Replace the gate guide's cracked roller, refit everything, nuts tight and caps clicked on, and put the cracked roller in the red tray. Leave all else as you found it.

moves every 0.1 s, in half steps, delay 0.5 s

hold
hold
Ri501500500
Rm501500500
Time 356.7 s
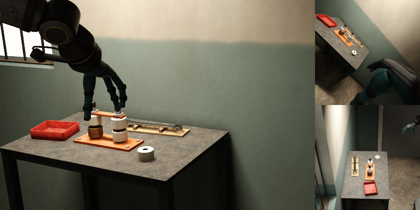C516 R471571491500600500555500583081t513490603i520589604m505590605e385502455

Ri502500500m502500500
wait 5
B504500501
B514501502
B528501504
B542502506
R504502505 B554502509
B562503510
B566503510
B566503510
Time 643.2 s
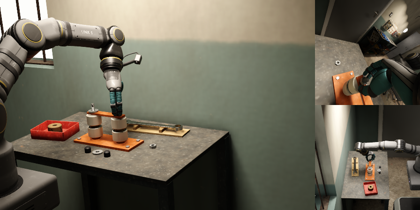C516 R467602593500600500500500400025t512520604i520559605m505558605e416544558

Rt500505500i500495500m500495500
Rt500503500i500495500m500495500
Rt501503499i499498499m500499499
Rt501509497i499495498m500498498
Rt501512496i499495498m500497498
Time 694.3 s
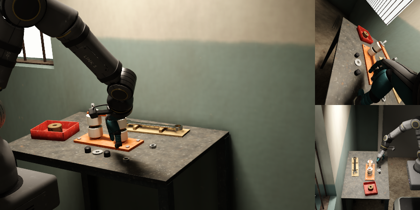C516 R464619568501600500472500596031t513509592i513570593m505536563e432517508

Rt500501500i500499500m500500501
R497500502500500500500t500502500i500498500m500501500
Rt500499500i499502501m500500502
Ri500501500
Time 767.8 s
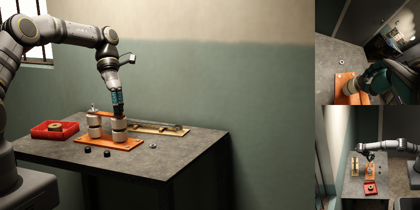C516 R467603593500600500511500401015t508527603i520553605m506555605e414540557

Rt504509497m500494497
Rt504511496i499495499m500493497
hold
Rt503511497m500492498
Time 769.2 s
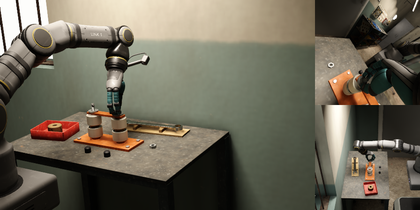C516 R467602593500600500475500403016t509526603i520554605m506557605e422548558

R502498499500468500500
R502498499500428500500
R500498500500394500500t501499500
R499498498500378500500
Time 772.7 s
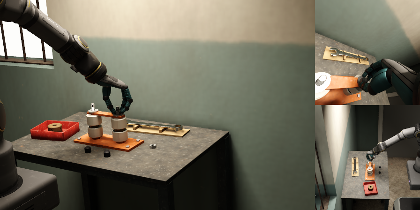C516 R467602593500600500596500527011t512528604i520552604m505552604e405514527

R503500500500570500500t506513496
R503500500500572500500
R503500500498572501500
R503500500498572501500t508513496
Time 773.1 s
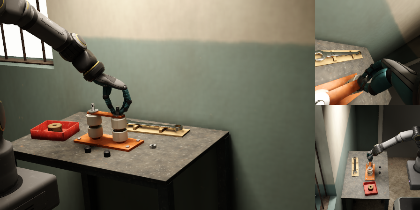C516 R466602593500600500600500494010t510528603i520551604m505551604e403517533

R503500500500572500500
R503500500500570500500
R503500500500570500500t509513496
R503500500501570502500
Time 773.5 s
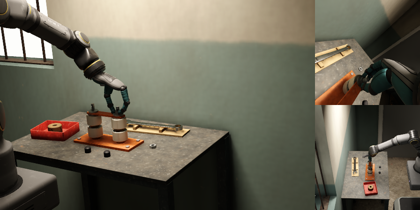C516 R466602593500600500590500456010t509529603i520551604m505551604e402522541

R503500500500572500500t511513495i499495498
R503500498500572500500
R500502497498572501500
R500502497501572502500t504511496m500492497
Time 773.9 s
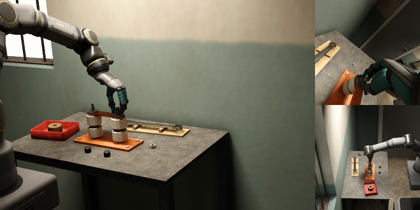C516 R466602593500600500566500425010t509529603i520551604m505552604e404529549

R500502497501572502500
R499502496501572502500
R498502497500570503500
R497502500500552503500t499509497m499492497
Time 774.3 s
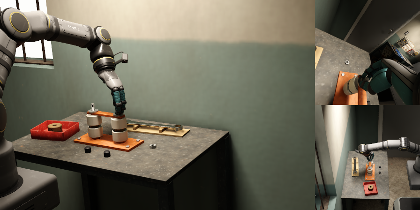C516 R467602593501600500532500405010t515529603i520551604m505554605e409536555

R497504500498530501500
Rt495504499i499499500m500496499
hold
hold
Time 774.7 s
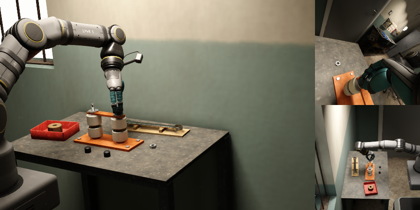C516 R467602593501600501492501400007t518531603i520550604m506553604e417544558

Rt497505499i500499500m500497499
Rt499502500m500499500
Rt501500500i500501500m499500500
Rt500499500m500501500
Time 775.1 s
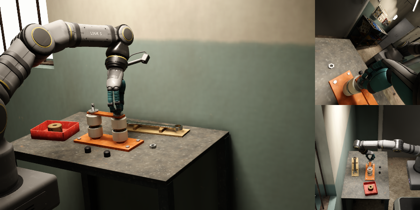C516 R467602593501600500475500403005t518533602i519549604m505551604e422547558

R498506501t500498500i500502500m500502500
Rt499497500i500503500m500503500
Rt498494500i500505500m500506500
Rt495489501i500509501m500507500
Rt494487501i500509501
Rt495491501i501505501
Rt497496501
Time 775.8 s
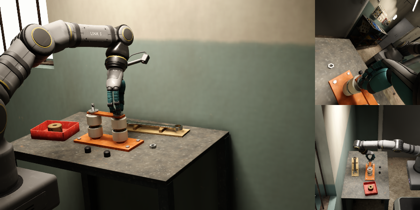C516 R467602593501600500475500403009t519531603i519551604m505553605e422547559

Rm500501501
hold
R502494499
R502486499
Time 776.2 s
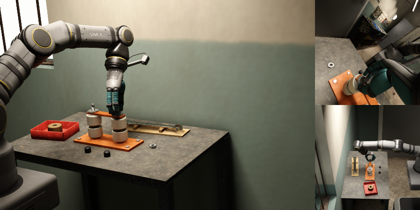C516 R467602593500600500475500403029t514518604i520561605m505560605e422548559

R502472499
R502460499500496500500
R505458496500484500500
R509462496500466500500
R512474493500444500500
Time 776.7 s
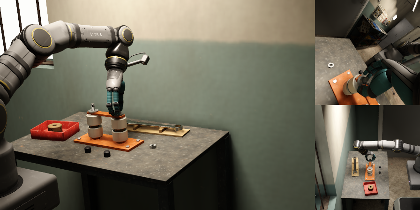C516 R467602593500600500475500403030t513518604i520561605m505561606e422548559

R517484493500424500500
R520494490500410500500
R523498491500404500500
R523500491500402500500
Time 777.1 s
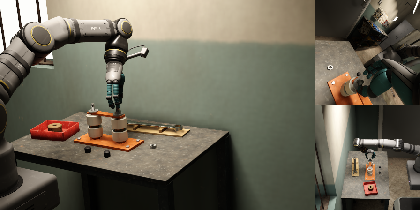C516 R467596593500600500482500402030t513518604i520561605m505561606e421545558

R523498491500400500500
R520498490500400500500
R520498490499400498500
R521500492499402498500
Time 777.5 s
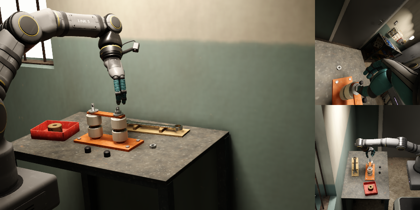C516 R470594591500600500527500404030t513518604i520561605m505561606e413536554

R523500491500402500500
R523504491500402500500
R523508491500402500500
R523518491502402499500
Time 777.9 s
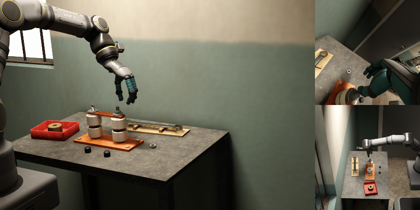C516 R473594590499600500570501428030t513518604i520561605m505561606e408528548

R523526491502402499500
R523534491503402500500
R521540492501402502500
R523538491500408500500
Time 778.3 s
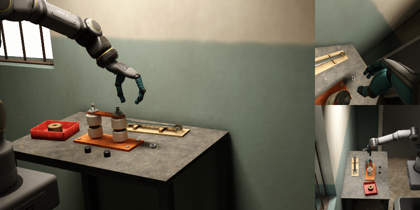C516 R477594589499600499597500477030t513518604i520561605m505561606e406519536

R523536491500416497500
R521532492502422499500
R521532492502424499500
R521534495501422502500e595526450
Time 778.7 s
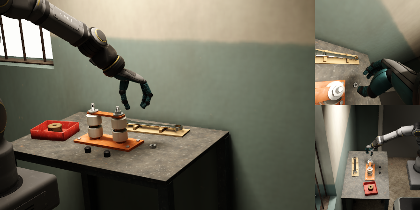C516 R480599587499600500595501532030t513518604i520561605m505561606e409514526

R521534495501416502500
R522536496503408500500
R522538493503404500500
R524538492503406500500
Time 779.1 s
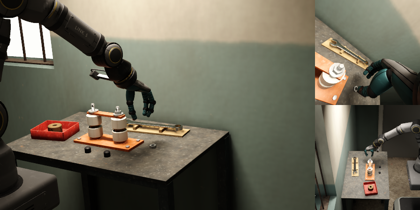C516 R483605585500600499569501572030t513518604i520561605m505561606e419514521

R521534492501422502500
R515526494501440502500
R509516496500462500500
R503508498
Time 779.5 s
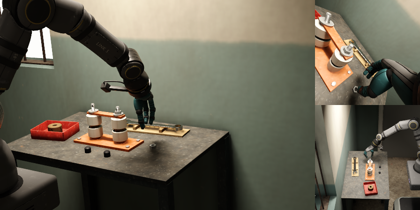C516 R487611584500600498528501596030t513518604i520561605m505561606e435519513

hold
hold
hold
R500510500500504500500
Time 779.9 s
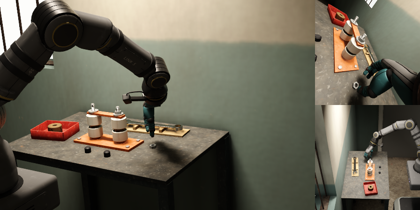C516 R490616583500600500485500599030t513518604i520561605m505561606e449530509

R501522502500508500500
R501540502500510500500
R501548502500508500500
R501544502
R500532500
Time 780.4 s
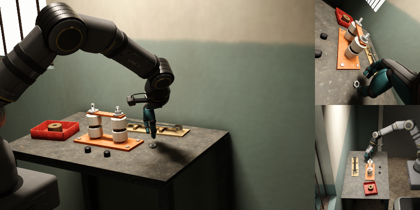C516 R490617583500600500480500598030t513518604i520561605m505561606e451532509

R500516500
hold
hold
Rt500503500i500498500m500497500
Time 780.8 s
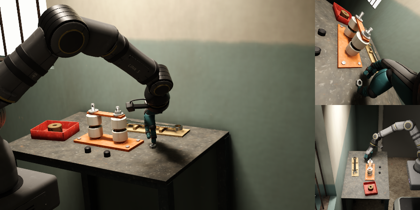C516 R490622583500600500484500599030t513518604i520561605m505561606e452534510

Rt500508500i500492500m500491500
Rt500512500i500489500m500488500
Rt500507500i500493500m500494500
Rt500505499i499498499m500499499
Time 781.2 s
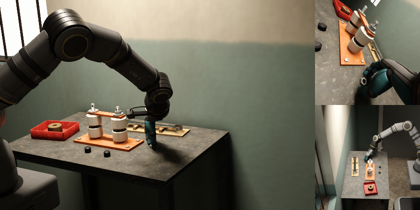C516 R490626583500600500485500599030t513518604i520560605m505561605e454535510

Rt501507498i499499499m500498498
hold
Ri500497499m500497499
R500500503
R500496503t500505499
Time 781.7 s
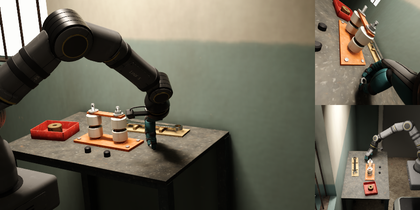C516 R490626583500600500485500599014t513525605i521552605m505551606e453535510

R498492501501498502500i499497500
R498488501501496502500
R496480501500494500500
R488458507500484500500
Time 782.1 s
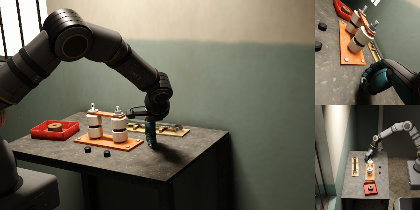C516 R490626583500600499485501599013t513526604i520553605m505552604e453535510

R478432511500472500500
R470406517500458500500
R464392519500450500500
R461384521500446500500
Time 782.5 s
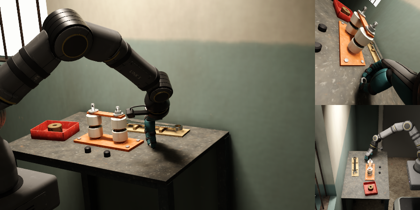C516 R490625583500600500484500599013t513526604i520552605m505552605e453535510

R458386521500444500500
R455392523500438500500
R451406524498432501500
R441432528498420501500
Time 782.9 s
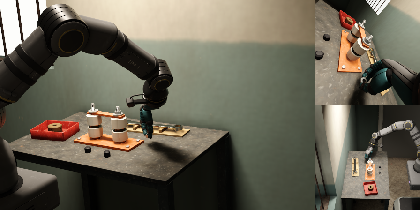C516 R487616585500600500471500596013t512526604i520552605m505552605e451532510

R433458534498408501500
R424482538498396501500
R421496541498390501500
R418508540500386500500
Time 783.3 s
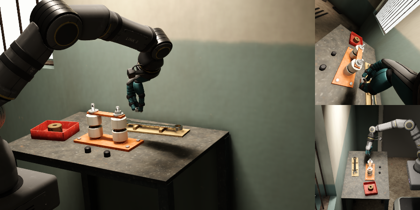C516 R480597588501600500443500582013t512526604i520552605m505552605e448529512

R418520540500386500500
R418530540500390500500
R423536537498398501500
R437532529498416501500
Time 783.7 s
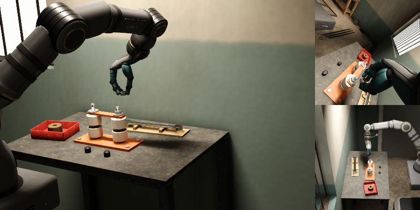C516 R470588593501600500411501545013t512526604i520552605m505552605e449534521

R454524522498438501500
R475514513500464500500
R489506505
hold
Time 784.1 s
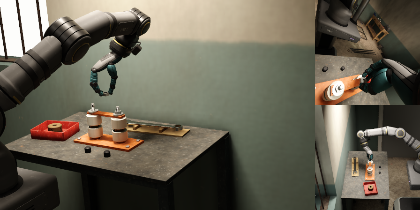C516 R457591600500600501402501482013t512526604i520552605m505552605e447543538

hold
hold
hold
R502502499
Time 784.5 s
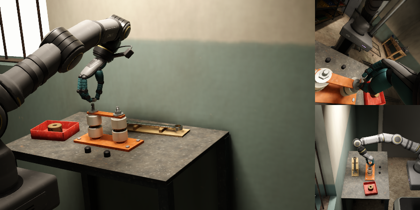C516 R448595604500600500417500444013t512526604i520552605m505552605e441550548

R500504497
R500508497
R499510498
R500512500
R500510500
hold
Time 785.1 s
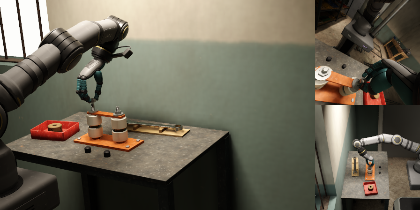C516 R447596604500600500418500442013t512526604i520552605m505552605e441550549

hold
hold
R502508499t500506498i500497499m500498500
R502514499t500507498
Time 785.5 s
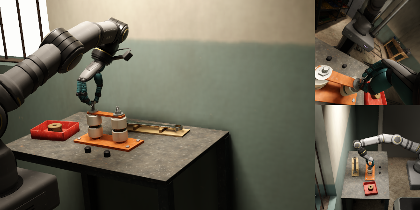C516 R447597604500600500418500442013t512526604i520552605m505552605e441550548

R502518499i500496499m500497500
R500516500500508500500
R500510500500542500500
R502504499500584500500
R500502497500616500500
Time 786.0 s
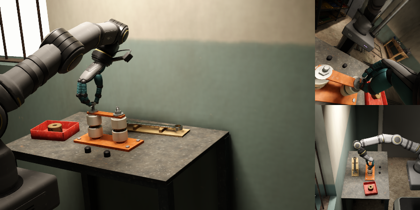C516 R447598604500600500418500442013t512526604i520552605m505552605e441550548

R500500497500632500500t502507499
R499500498501636502500
R499500498501636502500t504507499
R499500498501636502500
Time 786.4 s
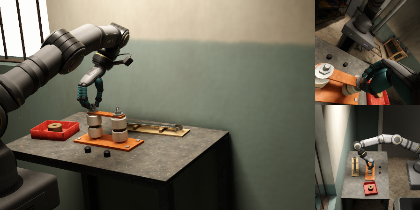C516 R447601604500600500412500452011t511527604i521551605m505551605e444548545

R499500498501636502500
R499500498501638502500t505508498
R499502498500638500500
R499502498500636500500
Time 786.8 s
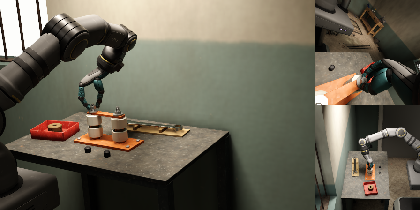C516 R447601604501600500401501512011t510527604i520551605m505550605e447538533

R499502498500632500500t505508498m499498499
R499500498502616499500i499497499
R497500500502598499500t505507498
R498498501502584499500
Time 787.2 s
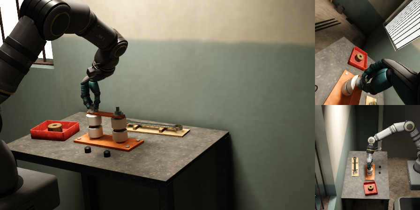C516 R447601604500600500437500578011t510527604i520551605m505550605e439524519

R497498502503578500500
R497498502503576500500
R497498502502576499500
R500498503502580499500
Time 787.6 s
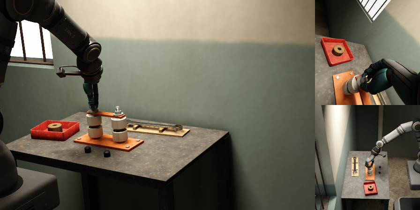C516 R448602604500600498507502600010t511528604i521552605m505550605e421514517

R500498503500594497500t504505499i499494498
R501498504500612497500
R501498504500628497500
R501498504499634498500
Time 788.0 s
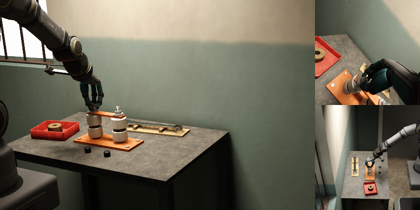C516 R447602604499600499551501586011t512528604i520552605m504551605e410512519

R500498503499636498500
R500498503499636498500
R501498502499636498500
R501498502499636498500
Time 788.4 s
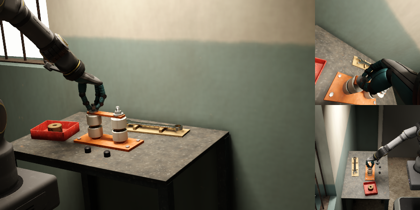C516 R447601604499600500586501551011t512528604i520552605m504551605e406513524

R501498502500636500500
R501498502500636500500
R501498502498636501500
R502498499498630501500
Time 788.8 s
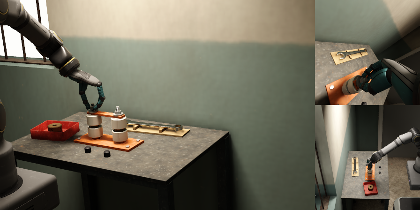C516 R447601604499600501597501477011t512527604i520551605m504550605e404520538

R502498499498596501500
R502498499498556501500
hold
hold
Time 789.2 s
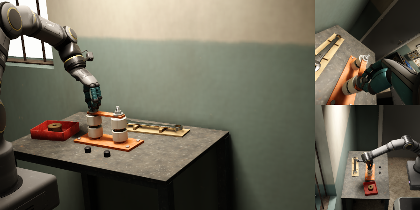C516 R447601604500600501546501411011t512527604i520551605m504550605e409537555

hold
Rt502506498i499497499m501499500
Rt501502500i500499500m500499500
R502500499t500499500i500501500m500501500
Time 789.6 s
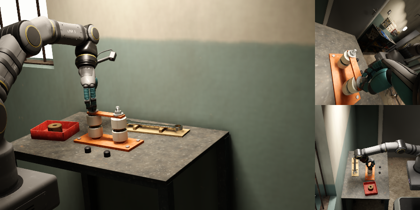C516 R447601604500600501497501400011t512527604i520551605m504550605e414544559

Rt500499500i500501500
Rt500498500i500502500m500502500
Rt500498500i500503500m500503500
Rt501495500i500505500m500507500
hold
Ri500503500m500505500
hold
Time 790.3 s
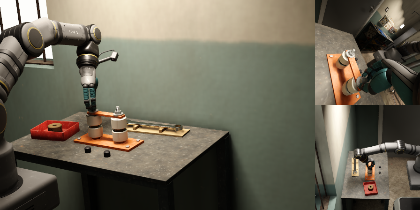C516 R447601604500600500495500400014t512525605i520553605m505551605e415545559

Rm501501500
R503500500
R503502500500494500500
R503502500500460500500
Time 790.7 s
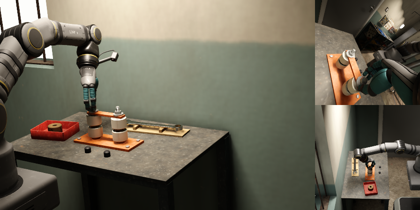C516 R447602604500600500495500400023t513521605i520557605m505557605e415545559

R500500500500416500500
R500498500500380500500
R499498498500364500500
R502498499500360500500
R502498499499360498500e469408414
R500498500500360497500
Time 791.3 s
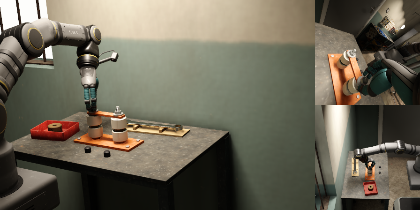C516 R447602604500600500499500400025t513520605i520558605m506558605e414545559

R500498500502358499500
R497500500500358500500
R499500498500360500500
R499500498500362500500
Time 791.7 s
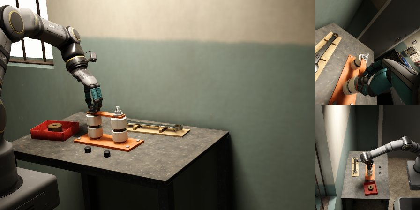C516 R447602604499600500564501423025t513520605i520558605m506558605e405532552

R499500498500366500500
R500500500500380500500
R500500500500398500500
R503498500503414500500
